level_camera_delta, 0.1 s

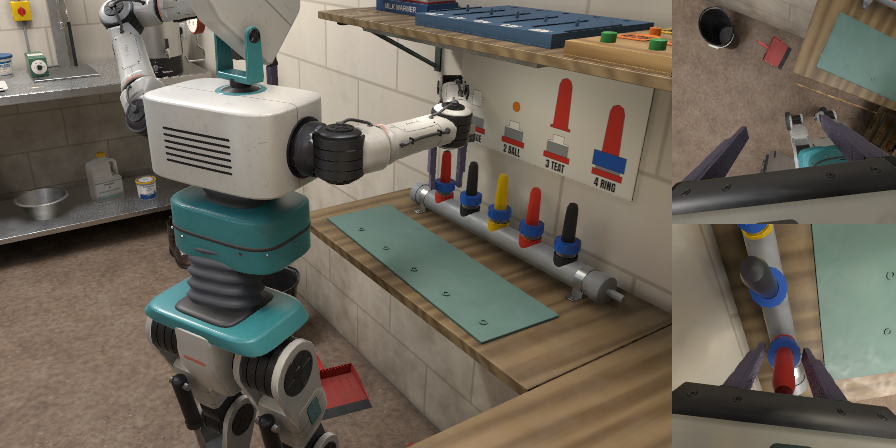R 288 617 1599, 0 100 0, -99 0 -16, 64. L -218 393 1567, 0 100 0, 85 0 -53, 128. Base. Camera 718, 0 42 91, 100 1 0

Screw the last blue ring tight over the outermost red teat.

R500500500500477500500 L500500500 B500500500
